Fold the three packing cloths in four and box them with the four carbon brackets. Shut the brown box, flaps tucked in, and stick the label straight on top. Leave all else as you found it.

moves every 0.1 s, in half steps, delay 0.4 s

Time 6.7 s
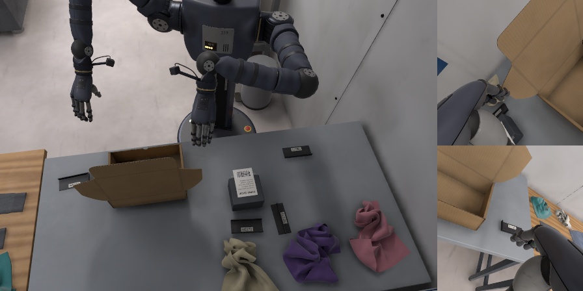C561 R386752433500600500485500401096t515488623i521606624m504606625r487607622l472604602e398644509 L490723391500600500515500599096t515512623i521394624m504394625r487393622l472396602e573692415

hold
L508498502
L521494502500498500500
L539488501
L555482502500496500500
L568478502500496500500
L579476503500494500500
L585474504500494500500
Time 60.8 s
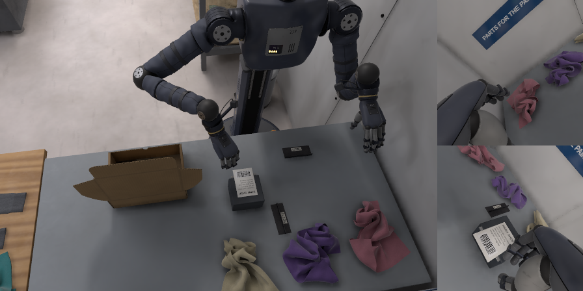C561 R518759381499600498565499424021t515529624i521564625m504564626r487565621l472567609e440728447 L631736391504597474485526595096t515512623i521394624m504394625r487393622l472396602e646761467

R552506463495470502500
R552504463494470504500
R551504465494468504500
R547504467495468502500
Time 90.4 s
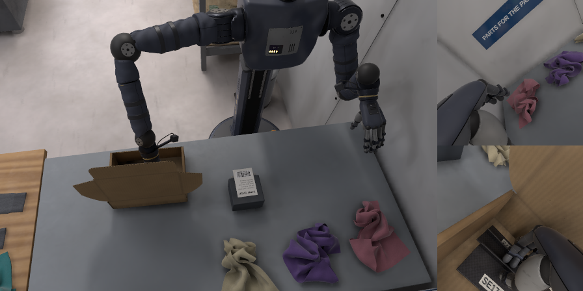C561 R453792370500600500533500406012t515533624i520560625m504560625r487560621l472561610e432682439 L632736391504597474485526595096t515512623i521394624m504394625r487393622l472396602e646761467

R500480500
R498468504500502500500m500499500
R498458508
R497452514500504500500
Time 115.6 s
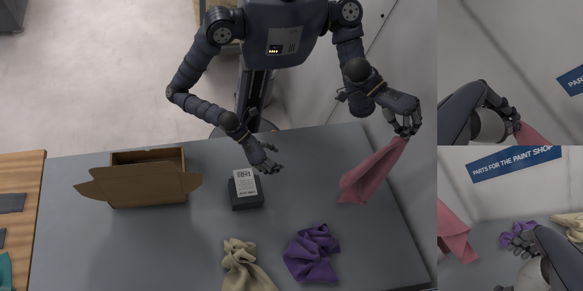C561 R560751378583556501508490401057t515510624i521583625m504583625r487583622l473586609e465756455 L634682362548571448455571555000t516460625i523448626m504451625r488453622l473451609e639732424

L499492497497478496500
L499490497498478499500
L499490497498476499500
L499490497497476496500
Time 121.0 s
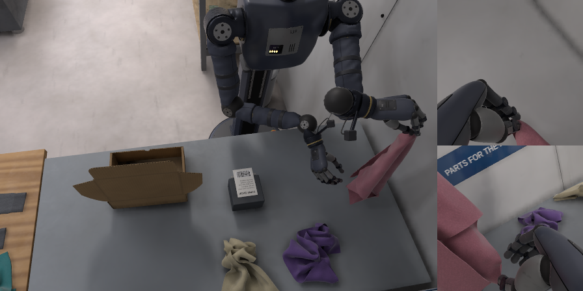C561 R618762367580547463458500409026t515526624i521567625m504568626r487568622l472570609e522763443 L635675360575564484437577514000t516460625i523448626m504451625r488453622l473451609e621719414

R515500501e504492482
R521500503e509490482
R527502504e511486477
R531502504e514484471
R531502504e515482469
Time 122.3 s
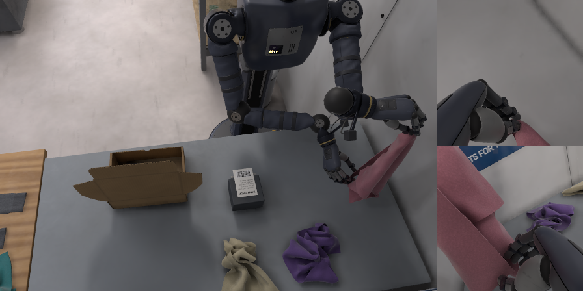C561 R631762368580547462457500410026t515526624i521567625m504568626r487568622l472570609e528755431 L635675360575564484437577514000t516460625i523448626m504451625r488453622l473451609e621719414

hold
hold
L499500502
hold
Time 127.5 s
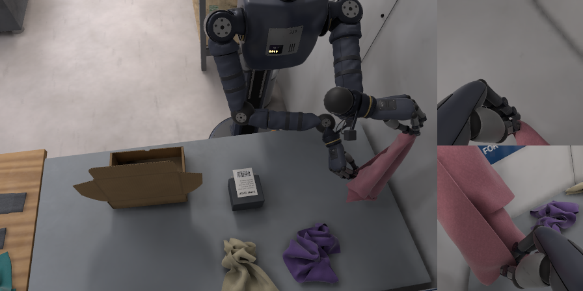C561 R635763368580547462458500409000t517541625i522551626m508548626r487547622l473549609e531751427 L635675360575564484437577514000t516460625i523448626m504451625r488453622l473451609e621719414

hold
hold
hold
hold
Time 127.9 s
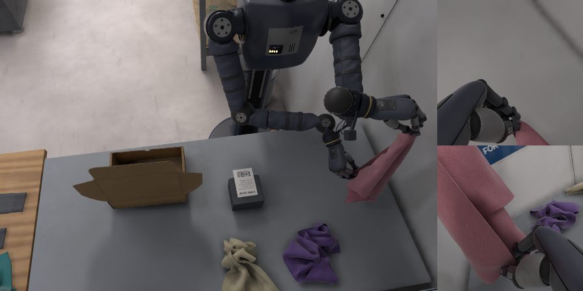C561 R635763368580547462458500409000t517541625i522551626m508548626r487547622l473549609e531751427 L635675360575564484437577514000t516460625i523448626m504451625r488453622l473451609e621719414

hold
hold
hold
hold
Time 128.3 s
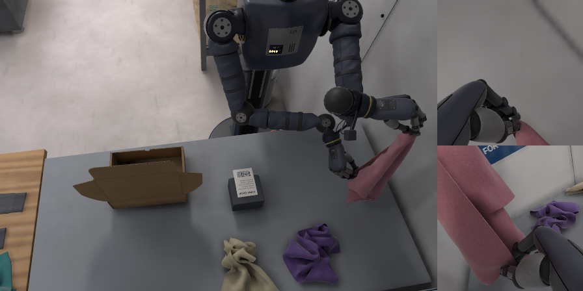C561 R635763368580547463458500409000t517541625i522551626m508548626r487547622l473549609e531751427 L635675360575564484437577514000t516460625i523448626m504451625r488453622l473451609e621719414

hold
hold
R491496500499500502500e489496490 L500502500500502500500
R479494497500498504500e477492478 L499502502501506503500
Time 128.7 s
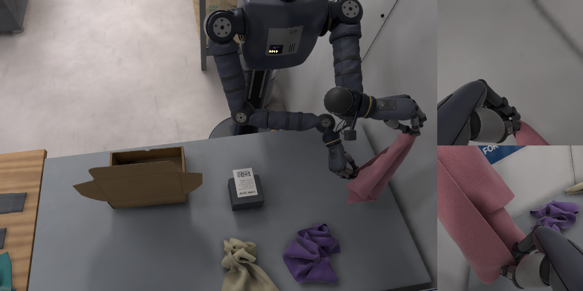C561 R635763368580547462458500409000t517541625i522551626m508548626r487547622l473549609e531751427 L635675360575564484437577514000t516460625i523448626m504451625r488453622l473451609e621719414

R465490494500496509500e463486466 L497504501503510504500
R454488493500494513500e453478455 L496508500502514505500e509508504
R444484492501494516500e444472450 L495510502504518506500e515508505
R439484493502494519500e441476458 L495510502504520506500e515510505
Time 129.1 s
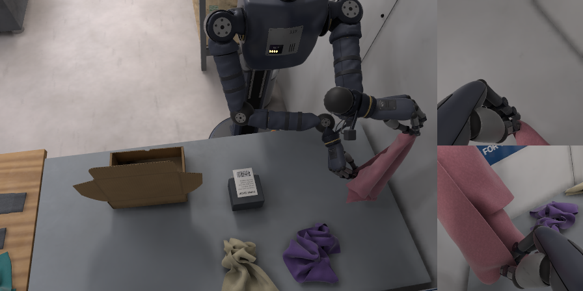C561 R634762368579548462458499409000t517541625i522552626m508548626r487547622l473549609e530751427 L635675360575564483437576515000t516460625i523448626m504451625r488453622l473451609e621719414

R437482492501492521500e442480469 L495510502504520506500e508512506
R437482492499492520500e443482476 L495510502503520508500e504514506
R436480491500494518500e443480476 L495510502505520509500
R435480493502494519500e444480482 L496510500505518509500
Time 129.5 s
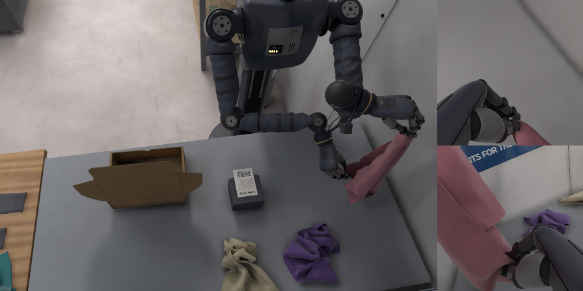C561 R624760367576556466461496408000t517541625i522552626m508548626r487547622l473549609e520747418 L634677360570568476436573524000t516460625i523448626m504451625r488453622l473451609e623721415

R437478492502492519500e448486488 L496510500504518506500
R440476491500492518500e450482489 L496512503504520506500
R440474491500492518500 L496514503503520508500
R441468489499494520500 L497512501503520508500
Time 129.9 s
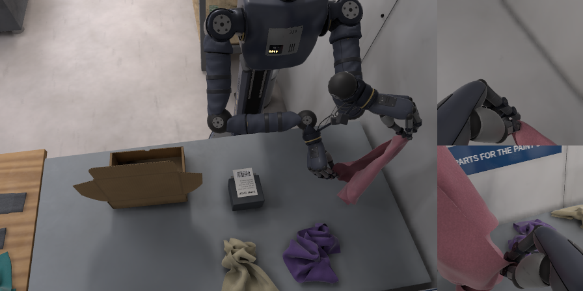C561 R610756365569566469467491406000t517541625i522552626m507548626r487547622l473549609e508743412 L633679360561572469437569535000t516460625i523448626m504451624r488453622l473451609e624724416

R444466491499494520500 L497514501504520506500
R448466492499494520500 L499512502504520506500
R455466491497492521500e465462481 L501514503505518504500
R461466492492492521500e469462482 L500512504505518504500
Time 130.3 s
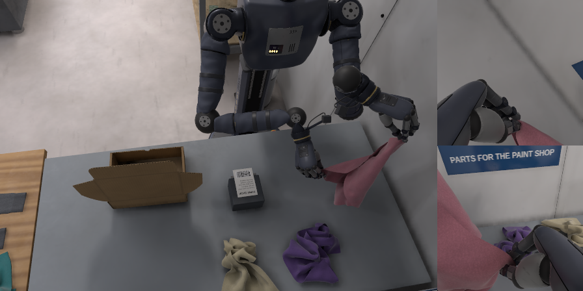C561 R596751363561575473474487404000t517541625i522552626m507548626r487547622l473549609e497739410 L632682360552576462439565545000t516460625i523448626m504451624r488453622l473451609e625727418

R463468493489494519500e473466487 L501512503505518503500
R467470495489494517500 L501510503505516503500
R479480497494496513500 L499506502504510502500
hold
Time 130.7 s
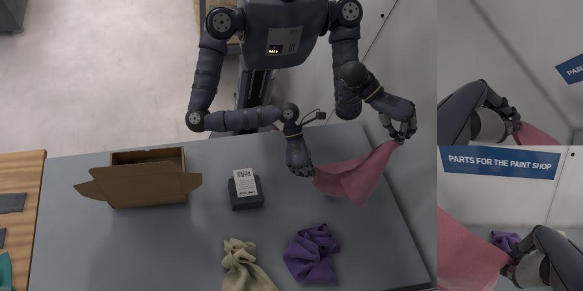C561 R585744362550582474481482404000t517542625i522552626m507548626r487547622l473549609e489732406 L631685360544579458444561556000t516460625i523448626m504451624r488453622l473451609e625731420

hold
R502500501
hold
hold
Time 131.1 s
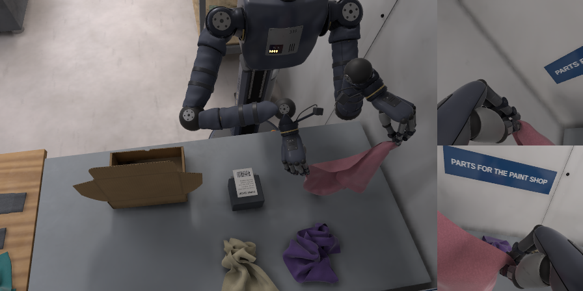C561 R579739361542586471486474404000t517542625i522552626m507548626r487547622l473549609e484726404 L631687361538581456448558563000t516460625i523448626m504451624r488453622l473451609e626733422

R486484497494496508500 L499506502502508501500
R473468496490494515500 L501512503504516502500
R468460493489494519500 L501514503505518504500
R468460493490494520500 L501512503505518504500
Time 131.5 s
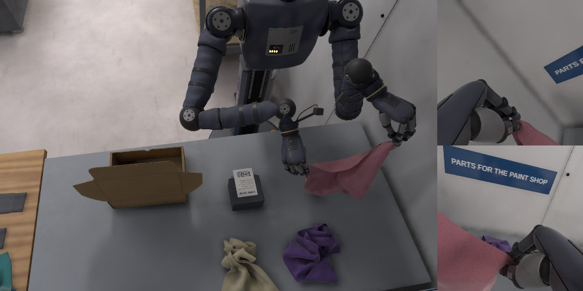C561 R580739361542586471486474404000t517542625i522552626m507548626r487547622l473549609e484726404 L631687360538581456448558563000t516460625i523448626m504451624r488453622l473451609e626733422

R470456494490492520500 L501514503505518503500
R469456491488492521500e478460491 L503514504505518503500
R470456492488492521500e478456491 L501514503505518503500
R470456494490494520500 L501514503505518503500
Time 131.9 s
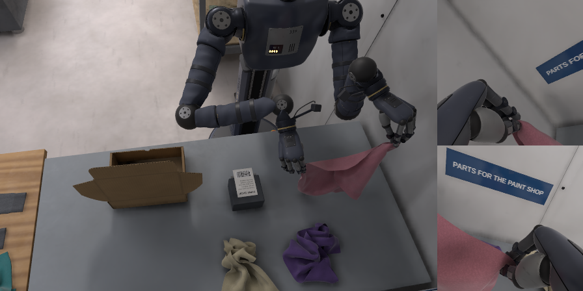C561 R574733359534588466493467406000t517542625i522552626m507547626r487547622l473549609e481721403 L631689361532583455454555569000t516460625i523448626m504451624r488453622l473451609e627735423

R470456494490494520500 L503514504505516504500e515510510
R468456493489494519500 L502514505503516504500e526506510
R470456494489492519500 L503514504505518503500e528506511
R470456494490492520500 L501514503505518503500e526504510
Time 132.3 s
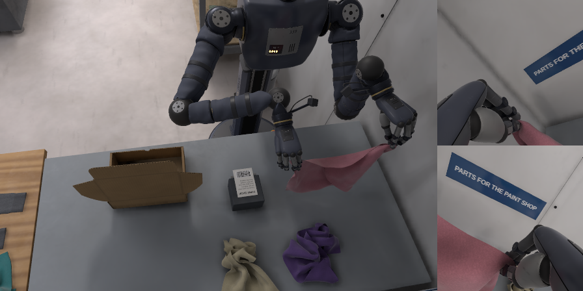C561 R567724358523589461504459409000t517542625i522552626m507547626r487547622l473549609e477713401 L630693361524586454463552577000t516460625i523448626m504451624r488453622l473451609e628737425

R472460493491494518500 L501512503505516503500e524504510
R476466495490496515500 L501510503503514504500e524504510
R482474496492496512500 L501508503501510503500e523502507
R487482498496496509500 L501506503502508501500e522500506
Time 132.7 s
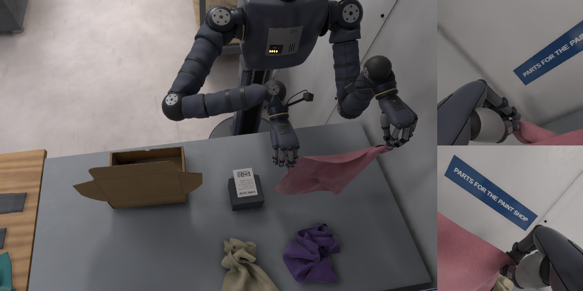C561 R560715356512588455514453413000t517542625i522552626m507547625r487547622l473549609e472705400 L631696362517588455472548583000t516459625i523448626m504451624r488453622l473451609e632739428

R494490499 Le513498502
hold
hold
hold
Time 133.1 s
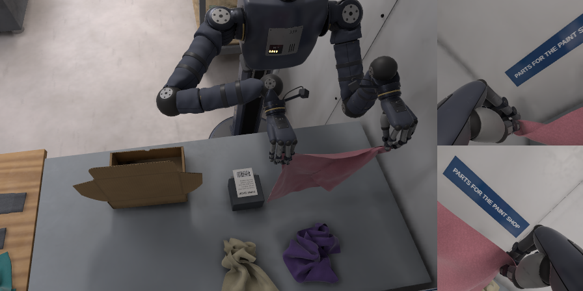C561 R555708355505586450522450416000t517542625i522552626m507547625r487547622l473549609e469700401 L631698362511589455479546586000t516459625i523448626m504451624r488453622l473451609e637740430

hold
hold
hold
L500500500
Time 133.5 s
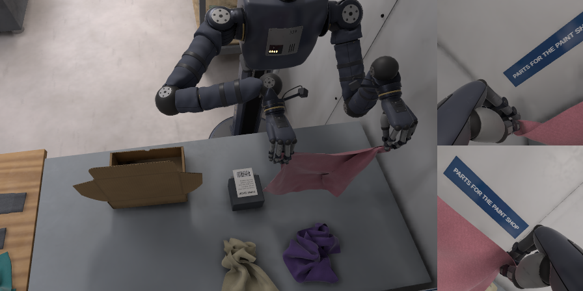C561 R554707355504586449523450417000t517542624i522552626m507547625r487547622l473549609e468699401 L630698362510589456480546587000t516459625i523448626m504451624r488453622l473451609e639740430

hold
hold
hold
hold
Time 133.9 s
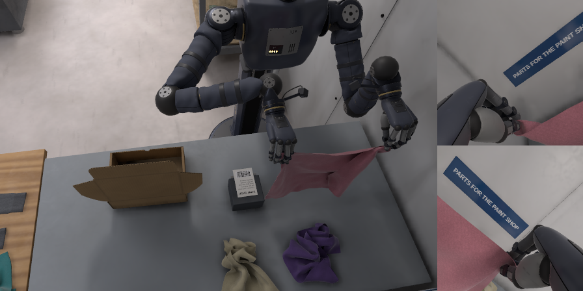C561 R554707355504586449523450417000t517542624i522552626m507547625r487547622l473549609e468699401 L631698362510589456480546587000t516459625i523448626m504451624r488453622l473451609e639740430

hold
hold
hold
hold
